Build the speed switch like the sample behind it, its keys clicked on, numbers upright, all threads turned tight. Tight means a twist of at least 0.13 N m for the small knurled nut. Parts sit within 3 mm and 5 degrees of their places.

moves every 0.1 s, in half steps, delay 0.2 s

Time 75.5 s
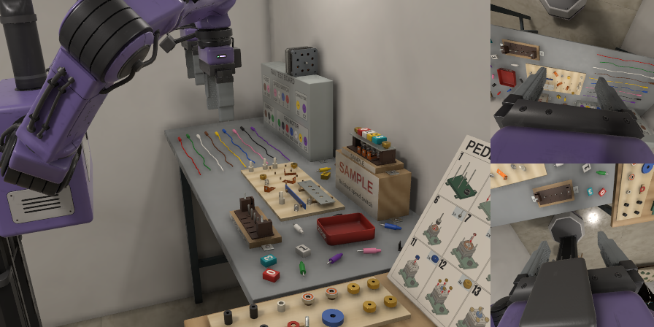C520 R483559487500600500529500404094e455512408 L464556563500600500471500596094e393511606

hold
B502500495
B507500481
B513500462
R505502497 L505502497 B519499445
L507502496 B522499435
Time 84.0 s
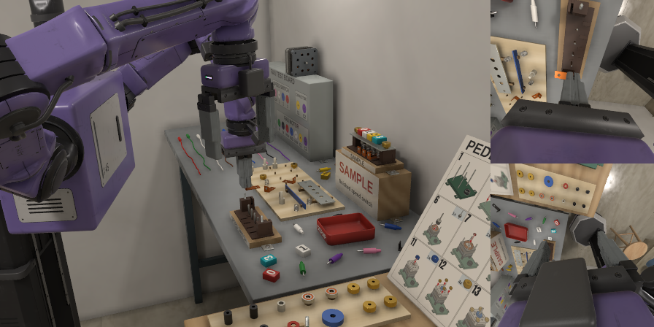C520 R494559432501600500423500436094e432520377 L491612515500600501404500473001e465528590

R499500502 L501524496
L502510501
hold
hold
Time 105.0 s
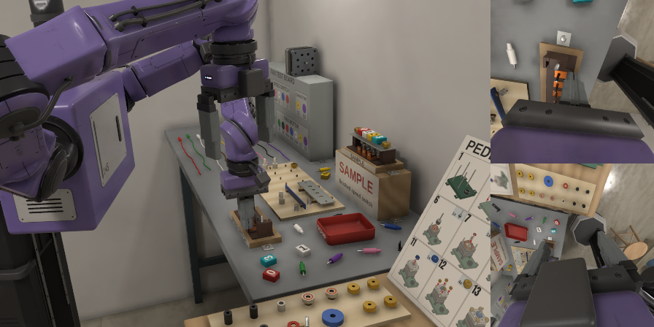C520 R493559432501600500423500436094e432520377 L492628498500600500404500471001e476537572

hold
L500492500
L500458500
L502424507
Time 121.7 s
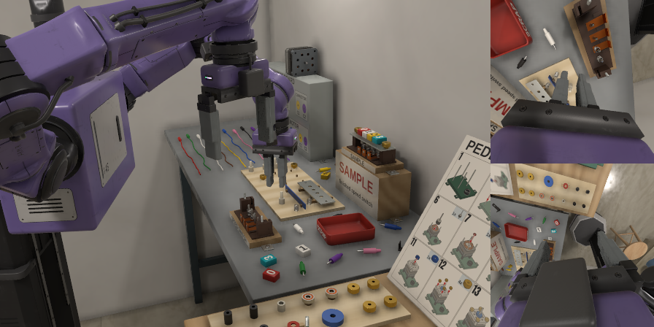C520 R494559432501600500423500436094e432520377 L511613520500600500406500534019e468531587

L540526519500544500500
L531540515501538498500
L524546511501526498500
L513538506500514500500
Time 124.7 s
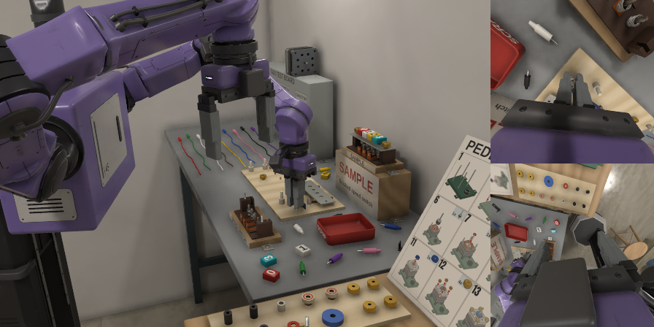C520 R494559432501600500423500436094e432520377 L521627524500600500427500568010e473540585

L467432476500464500500
L466456472500458500500
L464476472499456502500
L464486472499456502500
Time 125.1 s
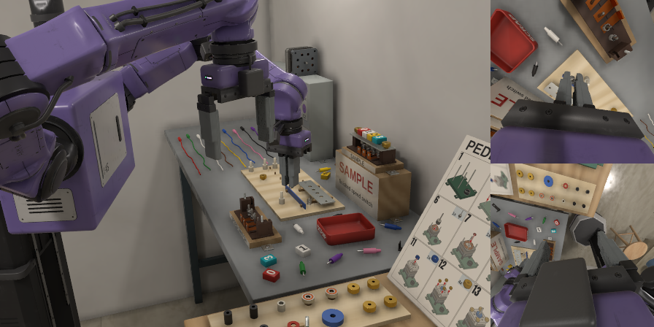C520 R493559432501600500423500436094e432520377 L518613521501600500418501557010e470533586

L462492471500456500500e497484489
L462496471500456500500
L462498471500454500500
L462500471499454502500
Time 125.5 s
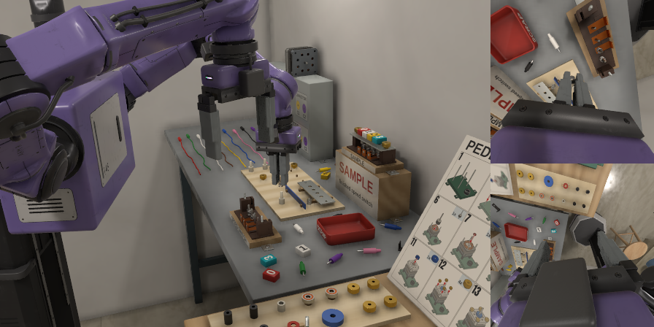C520 R494559432501600500423500436094e432520377 L511610516500600500406500533010e469531585

L462500471500454500500
L462504471500456500500
L464506472500456500500
L464510472498456499500
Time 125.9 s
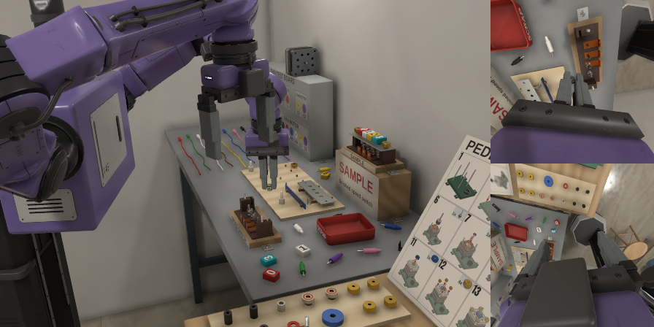C520 R494559432501600500423500436094e432520377 L505610511500600500400500506010e469529583

L464518472498458499500
L468530475500462500500
L478540482499474502500
L490542491
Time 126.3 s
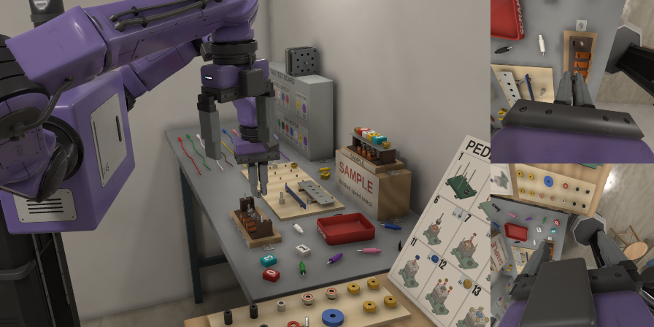C520 R494559432501600500423500436094e432520377 L499612506501600500402501480010e470529580

L497530497500496500500
hold
hold
hold
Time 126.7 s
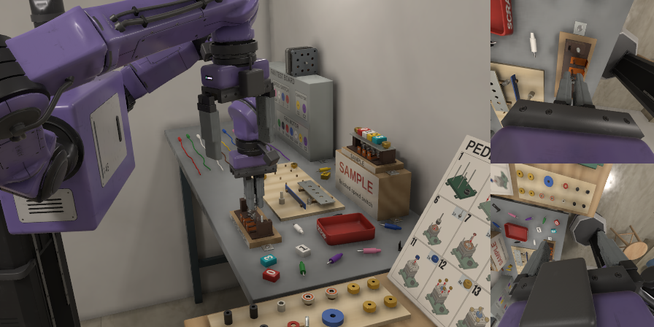C520 R494559432501600500423500436094e432520377 L497619504500600500404500471010e472532578

hold
hold
hold
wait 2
L502504501
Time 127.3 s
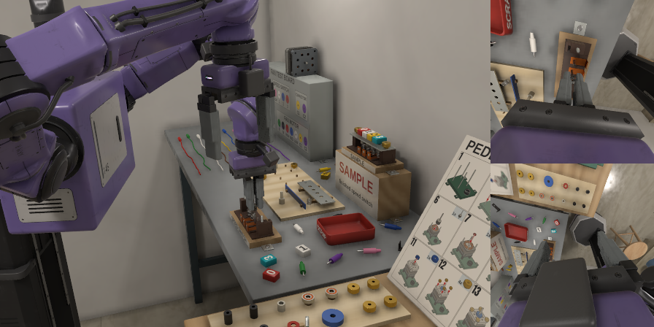C520 R494559432501600500423500436094e432520377 L497619504500600500404500471010e472532578

L502508501
L502514501
L500516500
L500522500
L500528500
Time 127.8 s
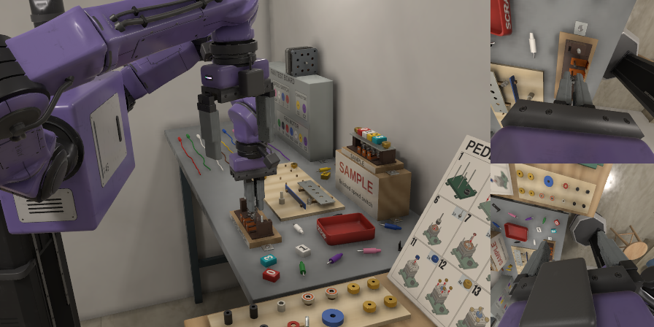C520 R494559432501600500423500436094e432520377 L497620504500600500404500471010e473532578

L500534500
L500534500
L498524499
hold
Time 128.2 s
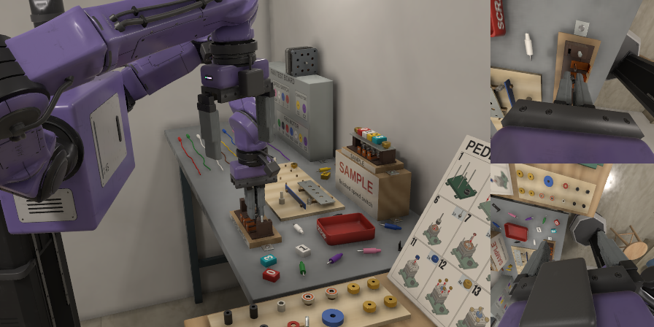C520 R494559432501600500423500436094e432520377 L497625504500600500404500471010e474534577

hold
hold
L500502500500500500510
L500502500500500500509
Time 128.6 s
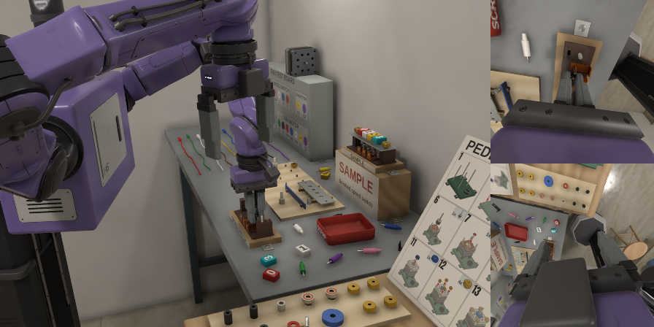C520 R493559432501600500423500436094e432520377 L497627504500600500404500471010e475536576

hold
hold
L499478502
L499440502
L507418506500492500500
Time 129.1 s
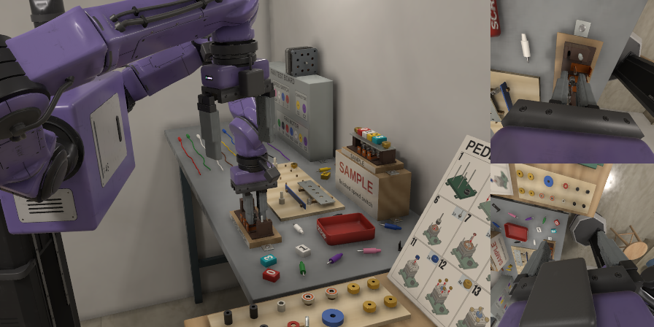C520 R494559432501600500423500436094e432520377 L497628504500600500404500471019e475536576

L515426512500478500500
L525452521499464502500
L532474527499456502500
L535486530500454500500
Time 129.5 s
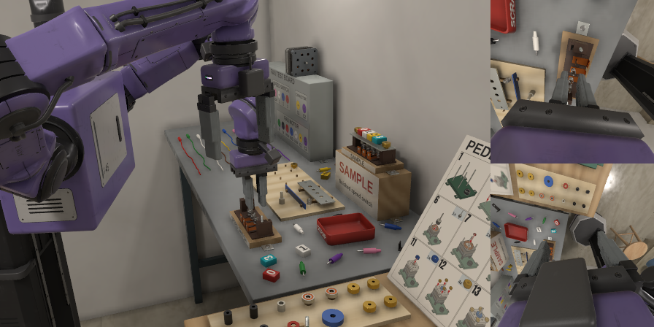C520 R493559432501600500423500436094e432520377 L498617505501600500406501467019e472531579

L535492530500454500500
L534494528500454500500
L534496528500454500500
L534498528500456500500
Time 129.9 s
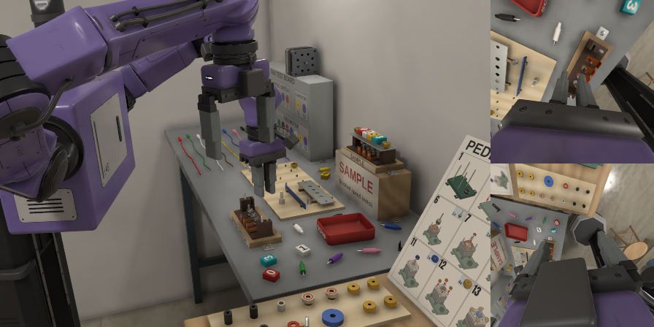C520 R494559432501600500423500436094e432520377 L504613510500600500418500443019e470530582

L533498530500456500500
L533498530500454500500
L533498530500454500500
L534500528500454500500
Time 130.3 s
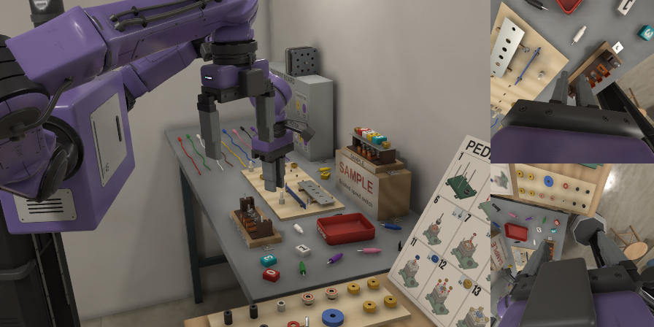C520 R494559432501600500423500436094e432520377 L509612514500600500434500425019e469531584

L534502528500456500500
L534502528500454500500
L533502530502454501500
L533504530502454501500
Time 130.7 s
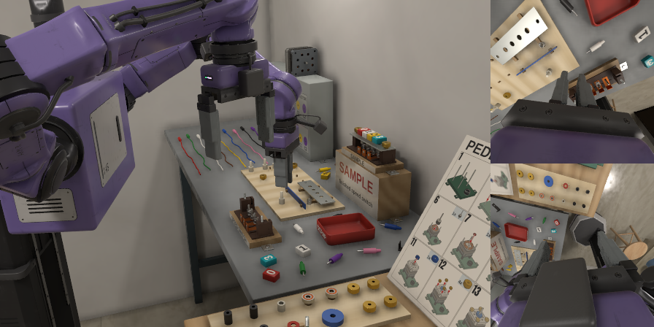C520 R494559432501600500423500436094e432520377 L515612520500600499460499408019e469532586

L534506528501456498500
L534508528501456498500
L534510528501456498500
L535516530500454500500
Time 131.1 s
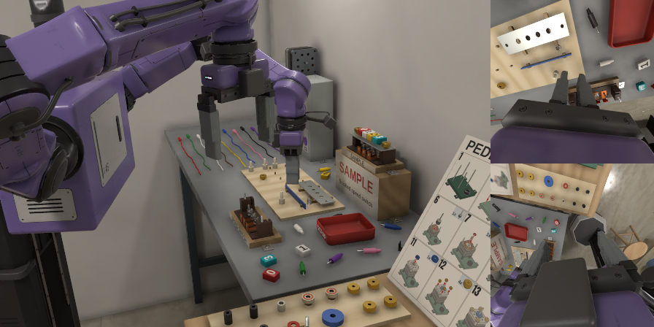C520 R494559432501600500423500436094e432520377 L521613525500600500487500401019e469533587

L534522528500456500500
L531530525500460500500
L522540518500470500500e510516494
L515536512500480500500
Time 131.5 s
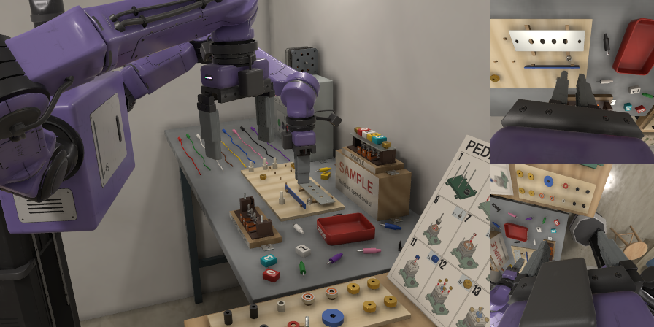C520 R494559432501600500423500436094e432520377 L527616530500600500514500401019e470535587

L507524506500490500500
hold
hold
hold
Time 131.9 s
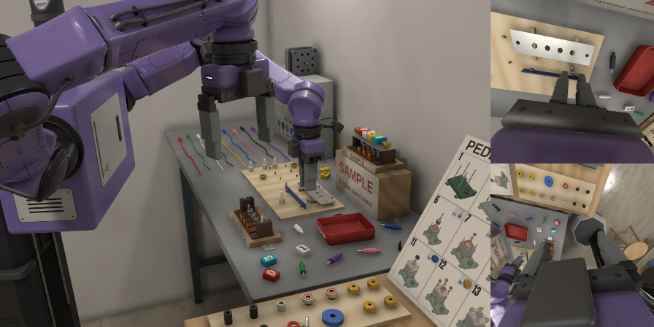C520 R494559432501600500423500436094e432520377 L530621533500600500528500404019e472538586

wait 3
L500518500500500500503
L502536501
L502548501
L502542501
